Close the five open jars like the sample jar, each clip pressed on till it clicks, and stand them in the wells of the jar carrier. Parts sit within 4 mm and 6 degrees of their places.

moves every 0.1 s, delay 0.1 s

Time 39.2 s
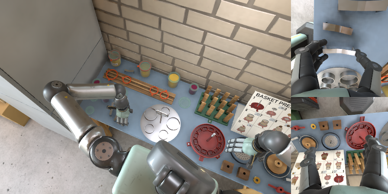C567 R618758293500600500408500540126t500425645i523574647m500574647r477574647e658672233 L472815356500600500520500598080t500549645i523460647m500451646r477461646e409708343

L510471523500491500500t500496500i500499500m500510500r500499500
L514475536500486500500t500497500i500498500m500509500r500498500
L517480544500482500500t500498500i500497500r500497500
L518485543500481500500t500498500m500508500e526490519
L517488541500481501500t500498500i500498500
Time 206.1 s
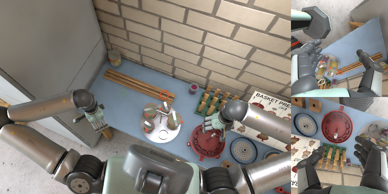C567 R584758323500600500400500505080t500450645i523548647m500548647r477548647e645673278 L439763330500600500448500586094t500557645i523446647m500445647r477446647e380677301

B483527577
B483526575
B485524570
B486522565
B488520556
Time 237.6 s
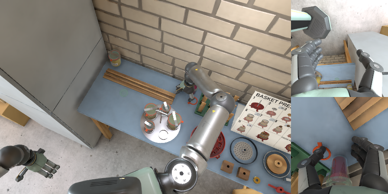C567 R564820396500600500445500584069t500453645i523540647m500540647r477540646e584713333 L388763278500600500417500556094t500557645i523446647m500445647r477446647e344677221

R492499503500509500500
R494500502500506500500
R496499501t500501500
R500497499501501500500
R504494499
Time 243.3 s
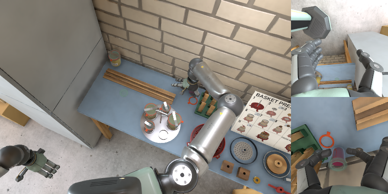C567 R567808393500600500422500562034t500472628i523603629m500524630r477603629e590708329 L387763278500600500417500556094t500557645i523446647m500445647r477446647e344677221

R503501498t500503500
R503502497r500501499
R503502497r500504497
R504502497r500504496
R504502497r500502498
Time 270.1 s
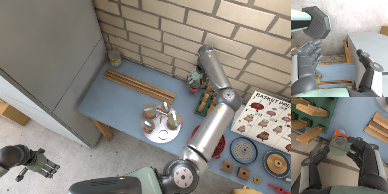C567 R577793402500600500400500490052t500465645i523528646m500535647r477526646e587702332 L388763278500600500417500556094t500557645i523446647m500445647r477446647e344677221

R499498499
R498498499
R498498499
hold
hold
R500503499
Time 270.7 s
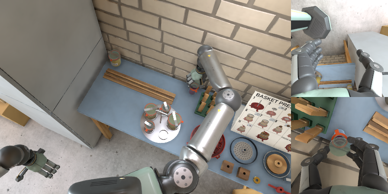C567 R577793402500600500400500490052t500465645i523528646m500535647r477526646e586702332 L388763278500600500417500556094t500557645i523446647m500445647r477446647e344677221

R500509499
R500513499
R500514499
R500512499
R500511498
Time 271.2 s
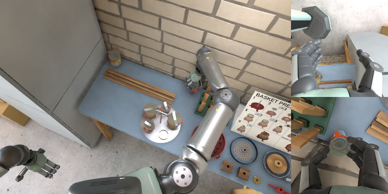C567 R577799403500600500400500490052t500465645i523528646m500535647r477526646e585704333 L388763278500600500417500556094t500557645i523446647m500445647r477446647e344677221

R499508499
R499505499e496501504
R499501499e497498503
hold
hold
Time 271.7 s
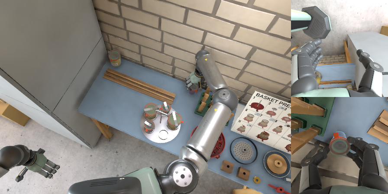C567 R577802403500600500400500490052t500465645i523528646m500535647r477526646e585705333 L387763278500600500417500556094t500557645i523446647m500445647r477446647e344677221

hold
Rt500509499i500496500m500493499r500497500
Rt500499500i500499500m500499500r500500501
Ri500501500m500501500r500501500
hold
Rt500500499i500501500m500501500r500501499
Rt500499500i500502500m500502500r500502500
Rt500496500i500506500m500505500r500506500
Rt500491500i500514500m500508500r500514500
Ri500513500r500514500
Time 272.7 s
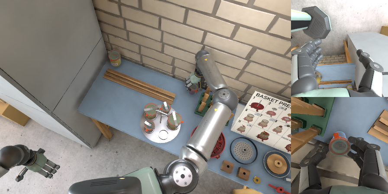C567 R577803403500600500400500490060t500461645i523532646m500539647r477530646e585705333 L388763278500600500417500556094t500557645i523446647m500445647r477446647e344677221

Rt500495500i500509500m500504499
Ri500503500m500500499
hold
R500495499
R500488499m500499500
R498478496500499500500
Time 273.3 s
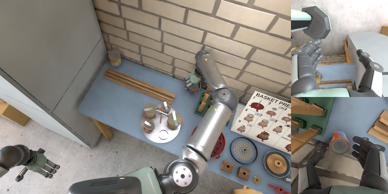C567 R577802403500600500400500490070t500455645i523542646m500543646r477542646e585705333 L388763278500600500417500556094t500557645i523446647m500445647r477446647e344677221

R495468491500498500500
R491462483500496500500
R486459474500494500500e518481483
R484462470499494500500e517481482
R484467471499494500500e514483483
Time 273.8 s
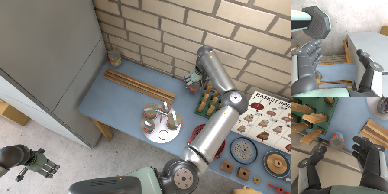C567 R574786396500600501401500485069t500455645i523542646m500543646r477542646e592698327 L388763278500600500417500556094t500557645i523446647m500445647r477446647e344677221

R487475475499496500500e509487488
R490482482499498500500e505486491
R494490488e501489496
hold
hold
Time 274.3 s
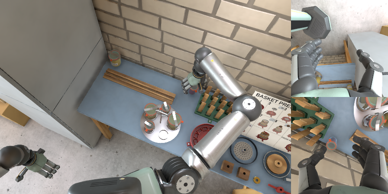C567 R568774385500600501402500478069t500455645i523542646m500543646r477542646e598691320 L387763278500600500417500556094t500557645i523446647m500445647r477446647e344677221

R500499499
hold
B498498497
B493492487
B486484473
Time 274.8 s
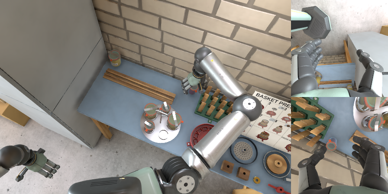C567 R568774385500600500402500479069t500455645i523542646m500543646r477542646e599690319 L388763278500600500417500556094t500557645i523446647m500445647r477446647e345677221

B479476458
B473470447
B467465437
B464462431
B462460428
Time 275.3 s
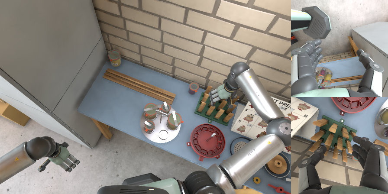C567 R611774362500600500400500495069t500455645i523542646m500543646r477542646e630690292 L415763287500600500428500569094t500557645i523446647m500445647r477446647e363677238

B462460427
B464462432
B468465437
B472470446
B479477458
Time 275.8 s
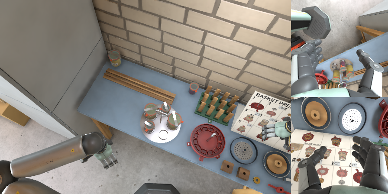C567 R670774312500600500402500521069t500455645i523542646m500543646r477542646e669690241 L461763291500600500449500586094t500557645i523446647m500445647r477446647e397677258

B485484470
B493492486
hold
hold
hold
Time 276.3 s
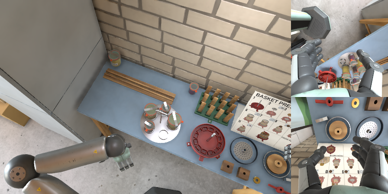C567 R686774291500600500405500530069t500455645i523542646m500543646r477542646e679690221 L477763289500600500457500590094t500557645i523446647m500445647r477446647e410677262

hold
hold
hold
hold
hold
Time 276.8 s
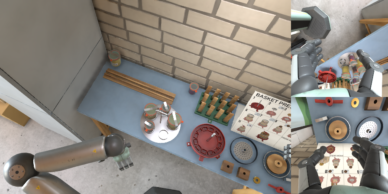C567 R686774292500600500405500530069t500455645i523542646m500543646r477542646e679690221 L476763290500600500457500590094t500557645i523446647m500445647r477446647e410677262

hold
R502503495i500501500m500501500
R505508489t500496500i500504500m500504500r500504500
R509515482500499500500i500505500
R513520477500498500500i500504500
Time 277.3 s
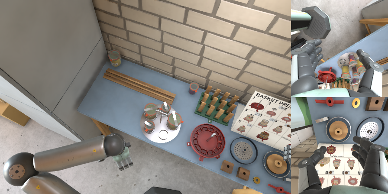C567 R687775291500600500405500530071t500455645i523543646m500543646r477543646e680692219 L476763290500600500457500590094t500557645i523446647m500445647r477446647e410677262

R516526472500496500500
R518530470501494500500
R518533469501494500500
R517533470500494500500
R514531475500495500500
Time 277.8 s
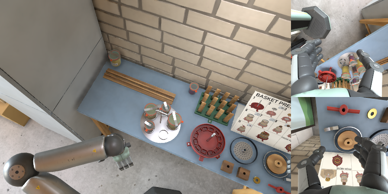C567 R695789278500600500403500523076t500452645i523547646m500546646r477546646e683701207 L476763290500600500457500590094t500557645i523446647m500445647r477446647e410677262

R510528481500496499500e500513491
R506523489500497499500
R502515495
R499507498
hold
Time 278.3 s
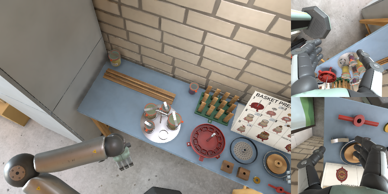C567 R702805268500600500401500516077t500452645i523547646m500546646r477546646e683706203 L476763290500600500457500590094t500557645i523446647m500445647r477446647e410678262

hold
hold
R501507500500499500500
R502515501
R501520500
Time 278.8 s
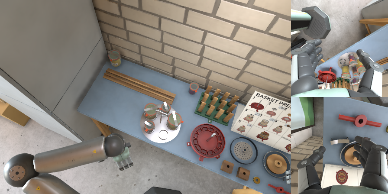C567 R702808268500600500401500515077t500452645i523547646m500546646r477546646e683706203 L476763290500600500457500590094t500557645i523446647m500445647r477446647e410678262

R500520500e500506507 Le501499501
R499516499501500500500
R499510498
R499503500
R499500499
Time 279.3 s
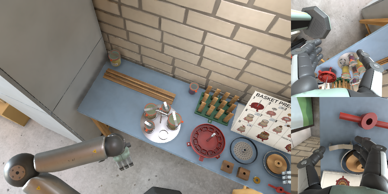C567 R703817269500600500401500515077t500452645i523547646m500546646r477546646e683708207 L476763290500600500457500590094t500557645i523446647m500445647r477446647e410677262

Rr500501501
hold
Rt500502500i500498500m500498500r500498500
Rt500506500i500494500m500494500r500494500
Rt500509500i500491500m500491500r500491500
Rt500511500i500489500m500494500r500495500
Rt500504500i500495500m500495500r500495500
